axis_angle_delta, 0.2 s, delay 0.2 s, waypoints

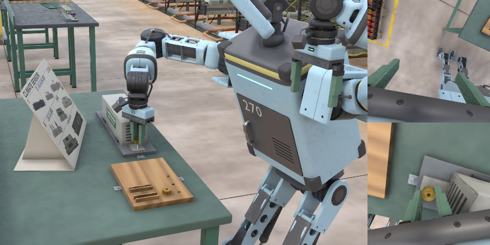R 402 -301 54, 0 0 -100, 35 -94 0, 24. L 282 367 402, 0 0 -100, 0 -100 0, 110. Base. Camera 1115 1163 754, -49 -79 -36, -86 51 4

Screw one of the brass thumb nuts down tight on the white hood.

right position: -0.1 0.0 -0.8; gripper: 0.0
left position: 0.0 0.0 0.0; rotation: -0.89 -0.45 0.04 0.2
base: 0.0 0.0 0.0
